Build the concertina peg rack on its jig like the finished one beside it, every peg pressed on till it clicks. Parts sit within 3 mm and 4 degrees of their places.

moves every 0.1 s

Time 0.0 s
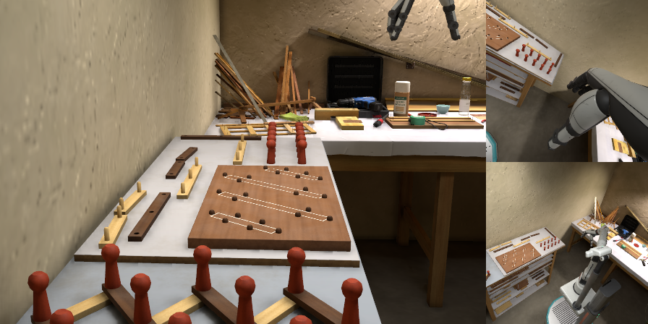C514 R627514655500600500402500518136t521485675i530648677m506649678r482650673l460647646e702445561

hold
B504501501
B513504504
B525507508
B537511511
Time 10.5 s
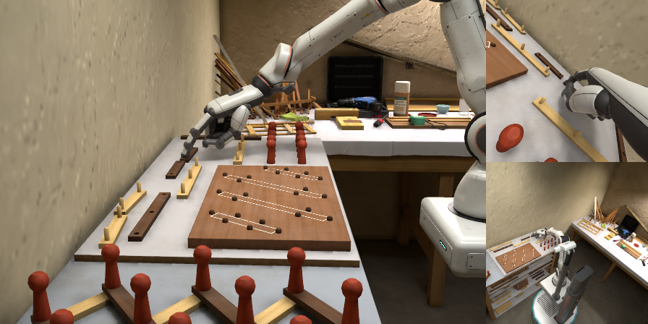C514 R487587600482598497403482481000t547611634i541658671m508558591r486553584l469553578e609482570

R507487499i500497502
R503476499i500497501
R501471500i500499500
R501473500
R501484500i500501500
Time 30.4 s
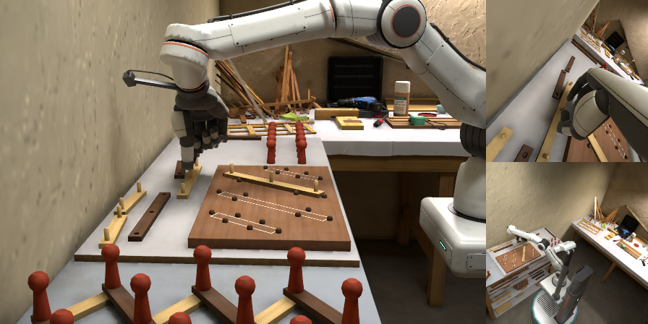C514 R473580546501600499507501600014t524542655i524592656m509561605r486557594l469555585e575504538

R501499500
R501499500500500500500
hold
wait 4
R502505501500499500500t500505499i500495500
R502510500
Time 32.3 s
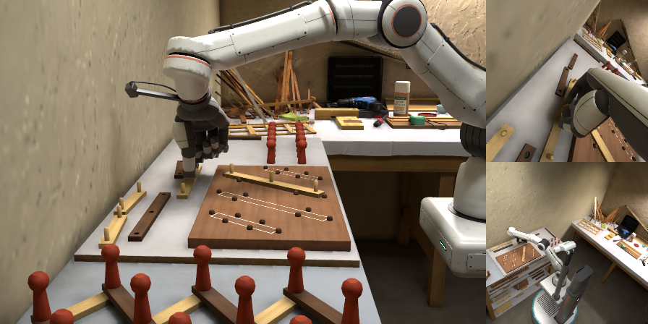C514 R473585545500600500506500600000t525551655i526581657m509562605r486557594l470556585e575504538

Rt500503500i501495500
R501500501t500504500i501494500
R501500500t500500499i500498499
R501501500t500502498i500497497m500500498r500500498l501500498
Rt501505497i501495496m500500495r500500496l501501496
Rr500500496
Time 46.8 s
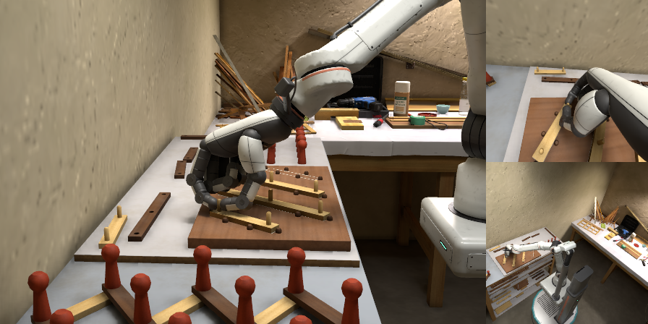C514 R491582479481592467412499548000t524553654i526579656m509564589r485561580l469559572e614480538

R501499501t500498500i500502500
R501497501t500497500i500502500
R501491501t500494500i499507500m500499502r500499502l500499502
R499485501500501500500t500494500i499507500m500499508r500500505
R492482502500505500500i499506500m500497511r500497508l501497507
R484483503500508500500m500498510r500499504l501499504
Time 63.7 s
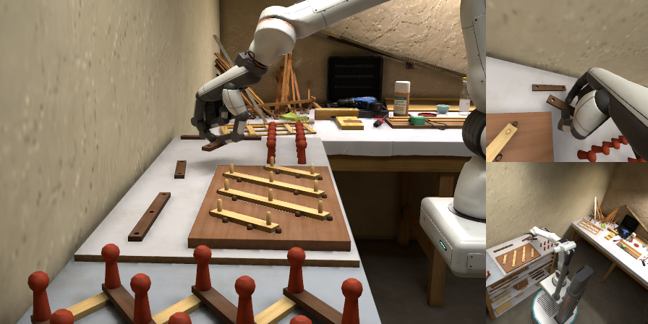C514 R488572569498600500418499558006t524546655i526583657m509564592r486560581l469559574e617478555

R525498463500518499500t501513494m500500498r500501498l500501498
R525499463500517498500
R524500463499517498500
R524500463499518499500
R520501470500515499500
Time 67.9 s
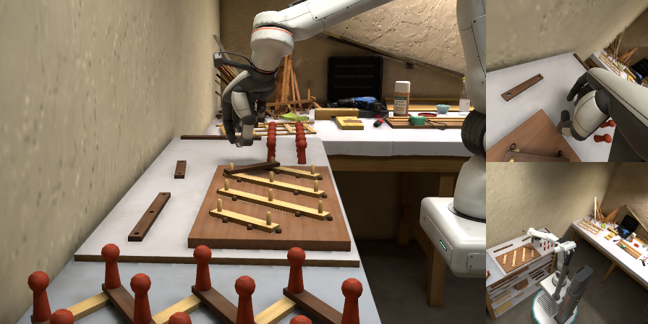C514 R497575577495600497468502595015t524541654i524592656m508561605r486557593l470555583e614479553

R490499552501508499500
R490500551502508499500
R490500551502508500500
R490500551501507500500
R490501552501507499500
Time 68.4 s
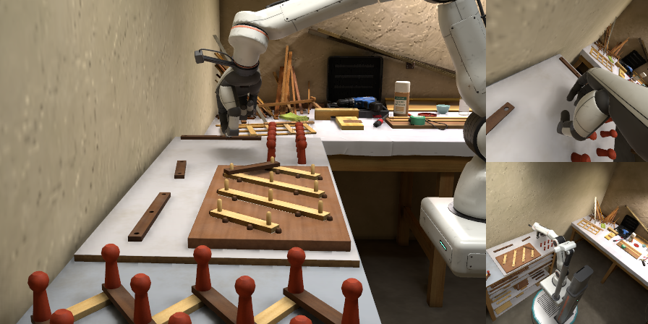C514 R491575605497600497481502598015t524541654i524592656m509561605r486557594l470556584e603483560

R490503551502508499500
R490505550502508500500
R489506550502508500500
R490507550501507500500
R490509550501507500500
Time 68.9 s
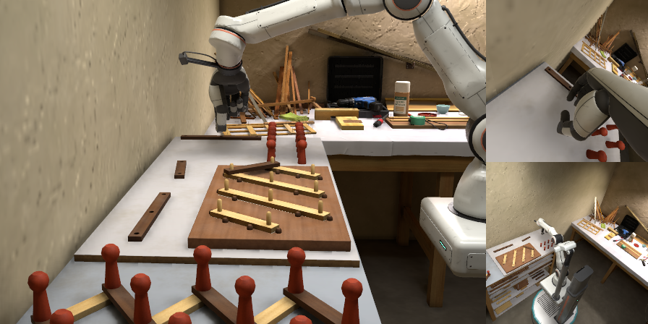C514 R485578632499600498495502600015t524541654i524592656m509561605r486557594l470556584e589492570

R490510550502508499500
R490509546502507499500
R492507538501506500500
R495504526501504501500
R498502513
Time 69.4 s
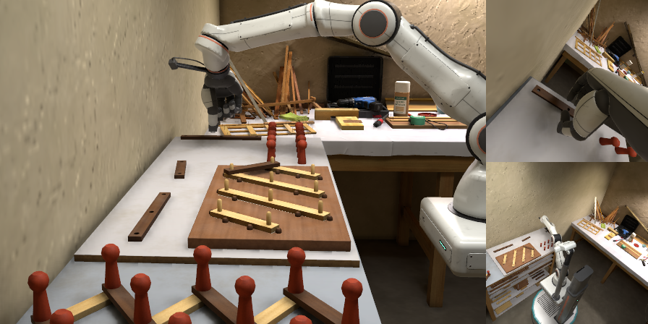C514 R480582654501600499507501600015t524541654i524592656m509561605r486557594l470556584e577506581

hold
hold
R500498499501500500500
hold
hold
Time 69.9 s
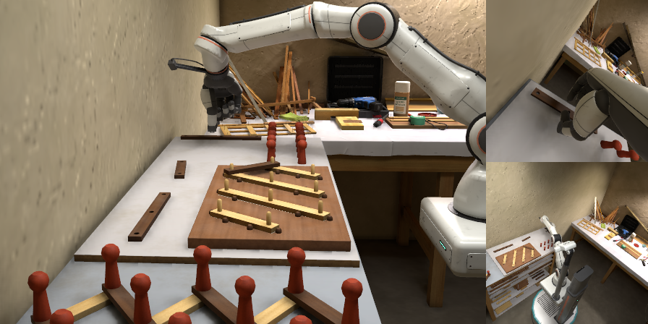C514 R480582655500600500508500600015t524541654i524592656m509561605r486557594l470556584e576507581

hold
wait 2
R502503498
R503507497501500500500
R502508498
R501507499
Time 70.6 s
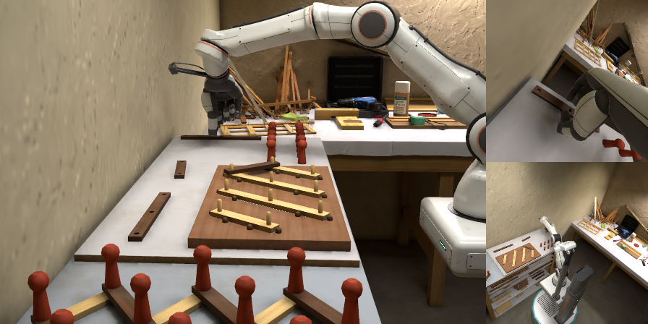C514 R480585655500600501508499600015t524541654i524592656m509561605r486557594l470556584e577506581

R501505500
hold
hold
hold
Rt501505500i501495500
R501500499
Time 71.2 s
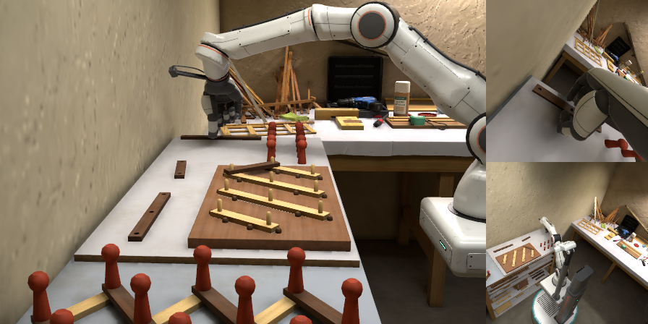C514 R480587655500600501508499600014t524542654i524592657m509561605r486557594l470556584e577506581

Rt500504500
R500500499t500502500i500495500
R500500500i500495500
R501501500t500502500i500495500
Rt500503500i500501500
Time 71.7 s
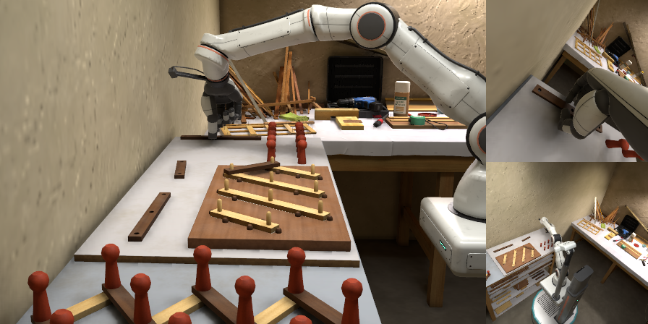C514 R480587655500600501508499600005t525546655i525584657m509561605r486557594l470556584e576507581

R501500499t500499500i500499500
Rt500502498i501496498m500501499r500500499l500500499
R501499499m500500496r500501497l500500497
R501491499t500503499i500495498m500500496r500500496l501500496
R501481498m500500496r500500496l501501497
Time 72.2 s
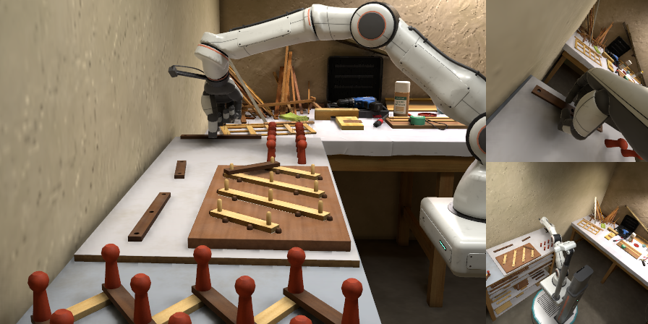C514 R480585655501600501508499600005t524546654i525583656m509562602r486557590l470556581e577506581

R503472493500499500500t501505499m500500496r500501496l501501497
R505468485500498500500t501506498i501495498m500500496
R506465475500497500500t501507498i501494498m500500496r499501497l500501498
R508464466500496500500
R510472459500494500500t501508497i501493497m500501497r499501497l500501498
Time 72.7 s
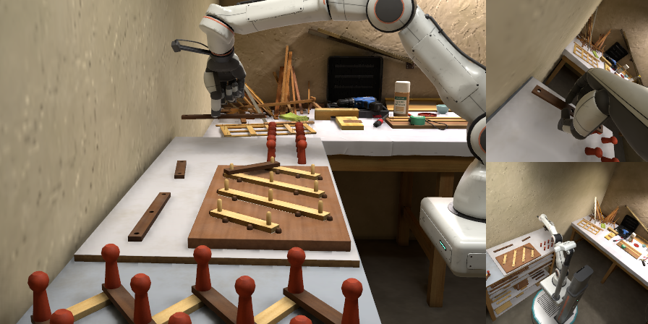C514 R483568642500600501502499600005t525546655i525583657m509562596r486558586l470558578e583498575

R511480455499494499500t501509496i502492496r500501497l500500498
R512489452499494499500
R512495451499493499500t501511496i502490496m500500498r500501497l501500498
R512499450499493500500
R512499449499493500500t501512495i501489495m500501497r500501498l500501498
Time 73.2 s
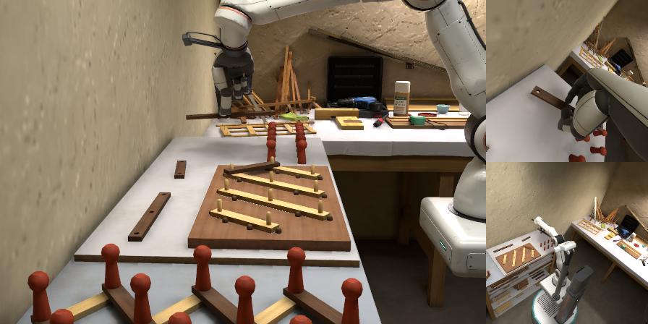C514 R489564616500600501489499599005t525547655i526583658m509563593r486559582l470558575e597486563

R512499450499493499500
R512499450499493499500t502513494i502488494m500501497r500501498l500501498
R512500451499494500500
R512500450499494500500
R512499451499493499500t501513494m500500499r499501499
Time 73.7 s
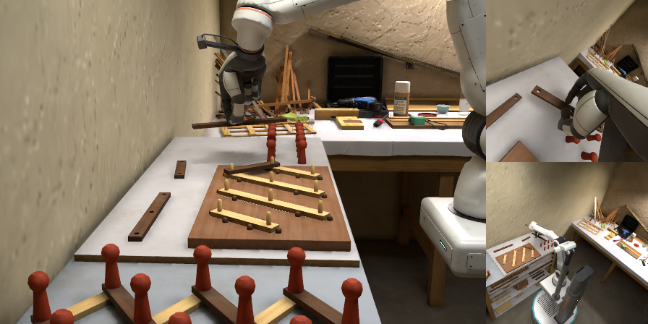C514 R495565589499600501477499597006t525547655i526583658m509564590r486560580l469559573e609480555

R512499450499493499500
R512499451499493499500
R512499451498493499500
R512499450498493500500
R512499450499493500500
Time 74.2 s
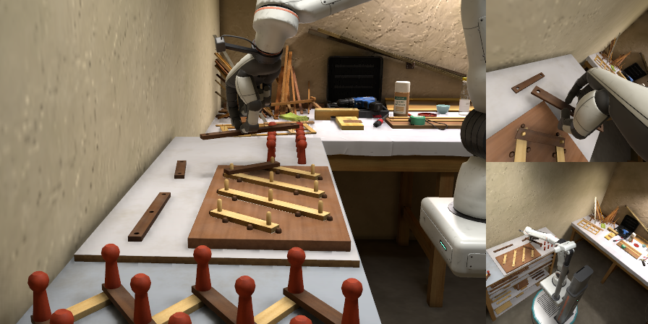C514 R502565561499600501464499593006t524547655i526583658m509564589r485561580l469559573e617478550

R512499450499493499500
R512500450498493499500
R511501451498494499500
R511504452499494500500
R511510453499493500500
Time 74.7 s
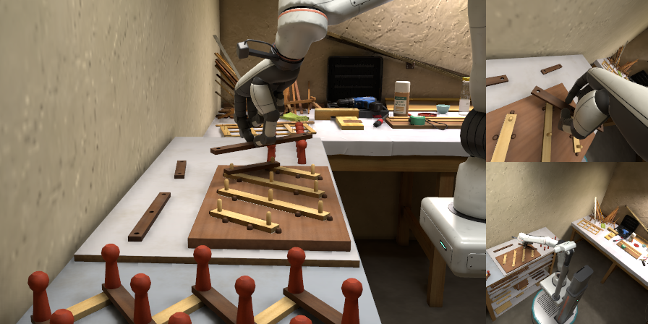C514 R508566534499600501453499588006t524547655i526583658m509564589r485561580l469559573e621477547

R510514457499494499500
R508515466499495499500
R505512477
R503506490498498500500
hold
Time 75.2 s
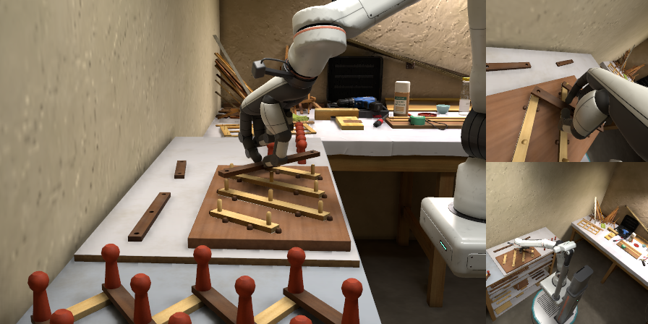C514 R511572521500600501447499585006t524547655i526583658m509564589r485561580l469559573e619478543

R500499501
hold
hold
hold
R501499502
hold
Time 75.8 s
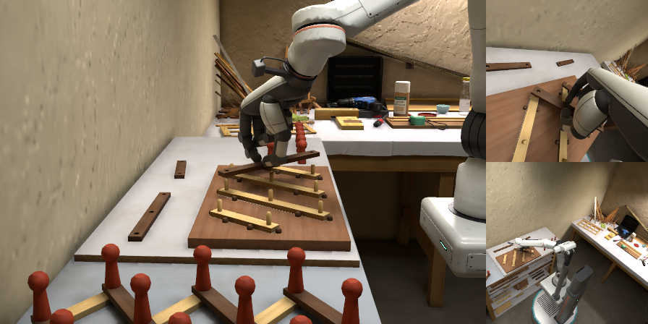C514 R511572521500600500447500585006t524547655i526583658m509564589r485561580l469559573e620478543

hold
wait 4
R501502501499502501500
R501504502499503501500
R501505502499502501500
R501505502498502502500
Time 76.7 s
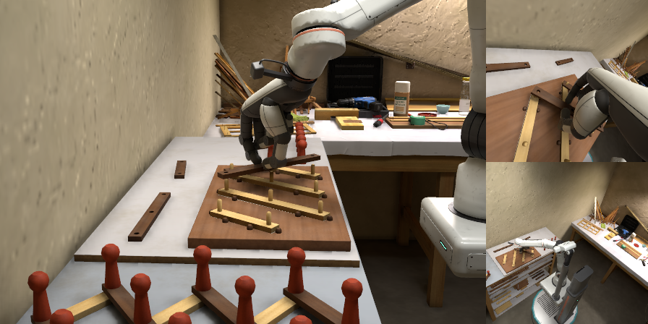C514 R511574521499600499450501586006t524547655i526583658m509564589r485561580l469559573e619478543

R501508501
R501512501
R501514501
R501513501t503513494r500501499l500500499
hold
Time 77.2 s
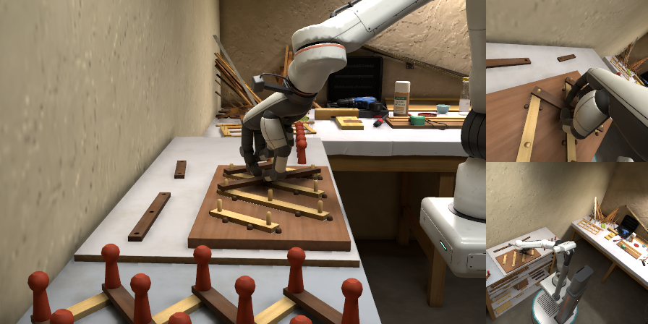C514 R511580521498600497451501587006t524547655i526583658m509564589r485561580l469559573e618478543

R501501501
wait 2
Rt501507497i501494497
R500500501t499500500i500499500
R500499501t500499500i500501500
Rt500498500i500502500
R501498501t501497500i500503500
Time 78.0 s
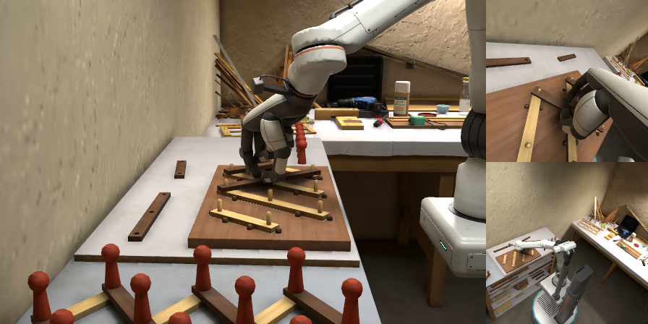C514 R511580521498600497451501587008t525545655i526584657m509564589r485561579l468559572e618478543

R501497501t500496500i499504500
R501491501t500495500i499508500m500498507r500500504l500499502
R499486502t500498499i499506499m500497510r500497508l501497508
R494483507500496500500t500499499m500499512r500498505l501498505
R487483513501490500500m500500509r500497508l502498508
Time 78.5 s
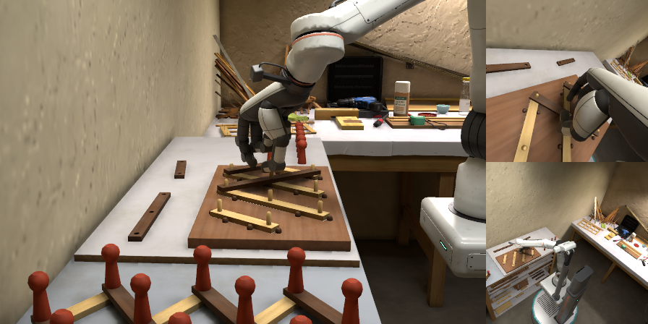C514 R509575523498600498447501585014t525541654i525592657m509561600r486559586l469557578e619478544

R481485520501486500500m500501506r500498506l501499506
R477486523500483500500r500498506l501499506
R475487525500482500500m500500502r500500503
R475487525500482501500r500500502
R475487525501482501500
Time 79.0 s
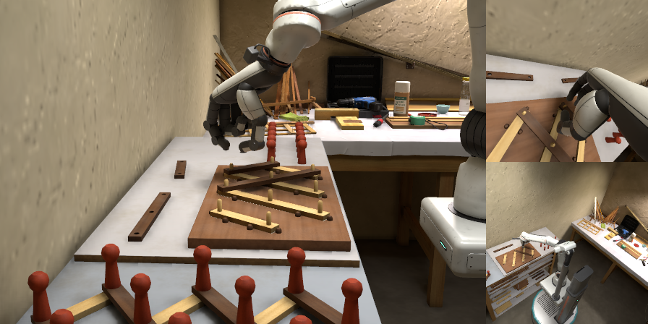C514 R496568535500600498423501563015t525541654i525592657m509562605r486557593l469555584e621477548

R475488525501482501500
R474494524500482501500
R475502524500482501500
R475510524500482502500
R475517525500482502500
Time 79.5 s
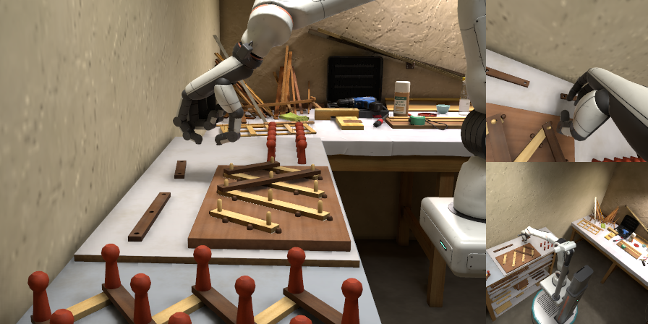C514 R482569548501600499406501533015t525541654i525592657m509562605r486557593l469555585e615478551

R474520525500482501500
R475520524500482501500
R475521524500482502500
R476520524500483502500
R481516519500487501500
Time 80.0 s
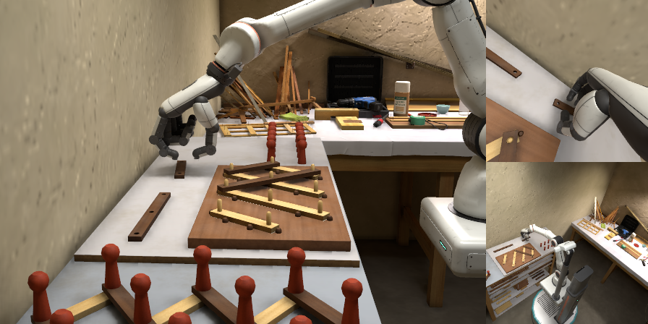C514 R468580560501600500400501500015t525541654i525592657m509562605r486557593l469555585e600484557

R487511513500491501500
R494505506
hold
hold
R501499500500500501500
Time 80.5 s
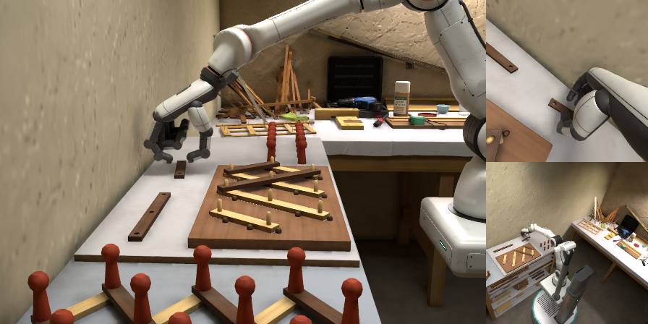C514 R465582563501600500400501494015t525541654i525592657m509562605r486557593l469555585e596486559

hold
hold
hold
hold
R502500499
hold
hold
R501499500
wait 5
